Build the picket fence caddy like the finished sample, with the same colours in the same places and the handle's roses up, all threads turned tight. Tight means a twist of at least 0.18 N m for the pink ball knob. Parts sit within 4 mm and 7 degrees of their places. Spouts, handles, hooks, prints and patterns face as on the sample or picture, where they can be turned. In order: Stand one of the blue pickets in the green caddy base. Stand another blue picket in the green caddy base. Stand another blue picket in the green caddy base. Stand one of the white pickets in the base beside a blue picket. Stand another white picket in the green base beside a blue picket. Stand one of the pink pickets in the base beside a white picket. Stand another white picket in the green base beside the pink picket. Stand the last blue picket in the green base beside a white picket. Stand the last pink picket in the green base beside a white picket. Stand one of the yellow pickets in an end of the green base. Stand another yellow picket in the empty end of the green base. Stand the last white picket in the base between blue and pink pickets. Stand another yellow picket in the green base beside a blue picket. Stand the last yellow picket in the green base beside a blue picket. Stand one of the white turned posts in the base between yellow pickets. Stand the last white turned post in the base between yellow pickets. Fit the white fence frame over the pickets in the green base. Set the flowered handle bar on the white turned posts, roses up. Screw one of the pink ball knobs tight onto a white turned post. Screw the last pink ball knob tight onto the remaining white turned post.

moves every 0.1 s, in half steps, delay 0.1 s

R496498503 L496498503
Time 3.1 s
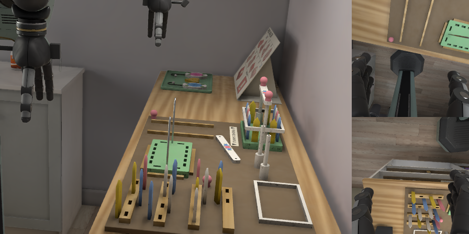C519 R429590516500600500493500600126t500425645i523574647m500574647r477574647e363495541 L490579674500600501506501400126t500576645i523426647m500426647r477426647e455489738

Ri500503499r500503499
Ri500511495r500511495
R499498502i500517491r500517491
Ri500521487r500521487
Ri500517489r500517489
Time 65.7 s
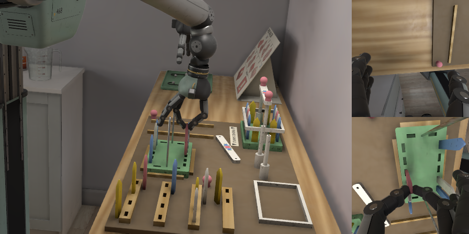C519 R516628604489599501401489508001t500491644i523577645m500509646r477578645e473524559 L514604728500600501475501403126t500576645i523426647m500426647r477426647e463518777

R500502500
R500504500
R498506499
R497506496
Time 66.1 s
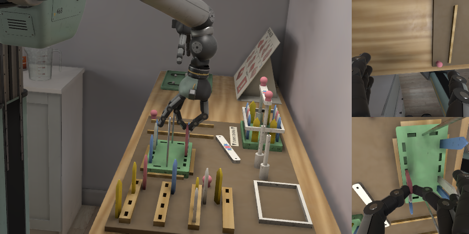C519 R516629604489599501401489507001t500491644i523577645m500509646r477578645e473525559 L514604728500600501475501403126t500576645i523426647m500426647r477426647e463518777

R496506498
R498506499
R498504499
R499504497499500502500
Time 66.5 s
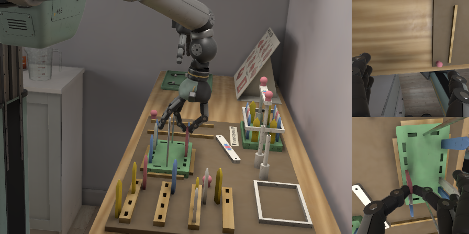C519 R516631604489599501401489507001t500491644i523577645m500509646r477578645e474526559 L514604728500600501475501403126t500576645i523426647m500426647r477426647e463518777

R499506497
R498506499
R498506499
R498506499
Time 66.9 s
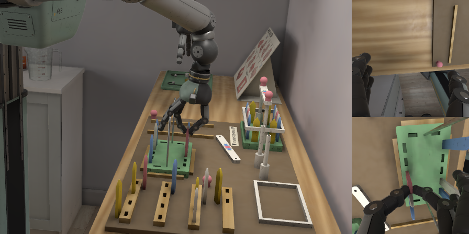C519 R517632604488599501401488508001t500491644i523577645m500509646r477578645e474527560 L514604728500600501475501403126t500576645i523426647m500426647r477426647e463518777

R498504499
R498504499
hold
hold
Rt500510496m500484493
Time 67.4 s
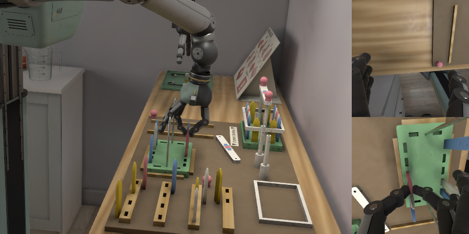C519 R517633604488599501401488508000t500491644i523577645m500509646r477578645e474527561 L514604728500600501475501403126t500576645i523426647m500426647r477426647e463517777

R496500498t500503499m500494498
Rt500499500m500501500
hold
Rt500499500
R496496498502500501500t500499500m500500499
R496484498t500497500m500502500
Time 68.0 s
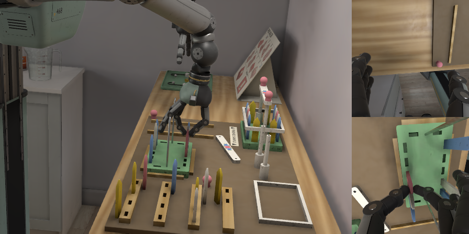C519 R517633604488599501401488508005t500489645i523577645m500512646r477578645e474527561 L514604728500600501475501403126t500576645i523426647m500426647r477426647e463518777

R496466498500500500500t500491500i500508496m500507500r500508496
R497436496t500489500i500514492m500509501r500514492
R498412487t500491500i500514492m500507500r500519488e486440492
R496416457t500495500i500513492m500503500r500515489e480446478
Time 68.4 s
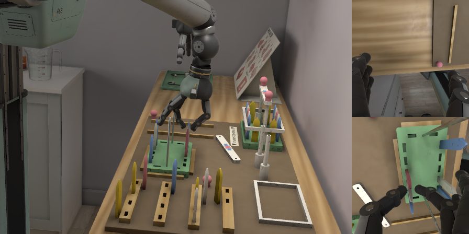C519 R517626604488599501401488507016t500483645i523584642m500517646r477584642e473523559 L515604728500600501475501403126t500576645i523426647m500426647r477426647e463518777

R497436427i500510493m500501500r500511491e475460463
R498464405i500509494r500507495
R501488395i500507494
R502498394r500502498
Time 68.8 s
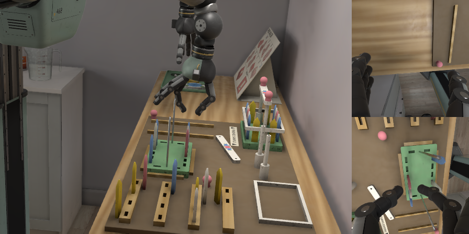C519 R517612590488599501401488507024t500478645i523598633m500520646r477600631e467513551 L514604728500600500475500403126t500576645i523426647m500426647r477426647e463518777

R500498393
R499498394499498497500
R499498394r500501499
R499498394i500501500r500501500
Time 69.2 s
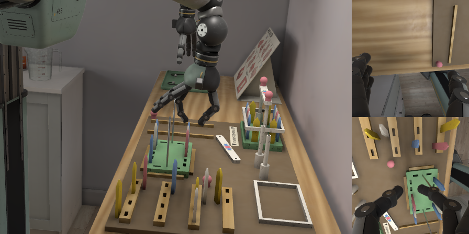C519 R518612568488599501401488507024t500478645i523602629m500520646r477602629e461513541 L515604728500600501475501403126t500576645i523426647m500426647r477426647e463518777

R499498394e486500481
R499500394e488502484
R500502397498500499500e492506489
R499514399
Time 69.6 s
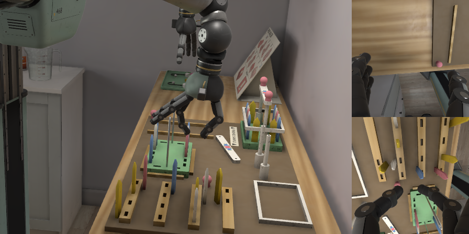C519 R518612545488599501401488506024t500478645i523603629m500520646r477603629e457513535 L514604728500600501475501403126t500576645i523426647m500426647r477426647e463518777

R499528402
R501550411
R500564422499500497500e516562500
R497556443e511564497
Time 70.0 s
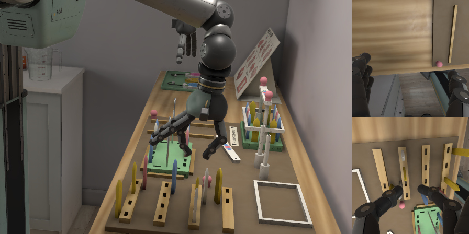C519 R519619524489599501401488507024t500478645i523603629m500520646r477603629e458519533 L514604728500600501475501403126t500576645i523426647m500426647r477426647e463518777

R496538461e509550500
R496518482
hold
R497496501
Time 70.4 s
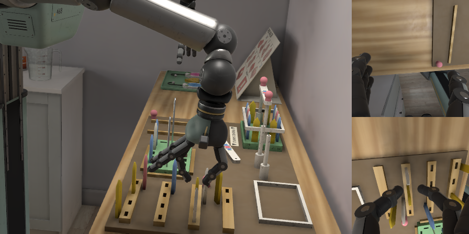C519 R519628514489599501401489507024t500478645i523603629m500520646r477603629e459528532 L514604727500600501475501403126t500576645i523426647m500426647r477426647e463518777

hold
R498500499t500501500m500499500
R496510498t500504500m500496500
R496520498
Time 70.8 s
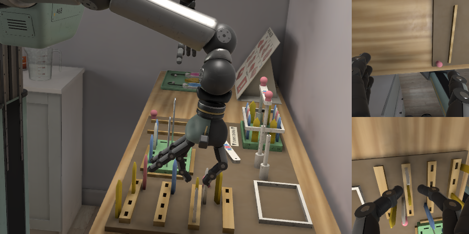C519 R519628514490599501401490507024t500478645i523603629m500520646r477603629e459528533 L514604728500600501475501403126t500576645i523426647m500426647r477426647e463518777

R496526498500502500500t500504500m500496500
R496526498t500504500m500495500
R497520501t500504500
R497510501500500500500t500504500m500495500
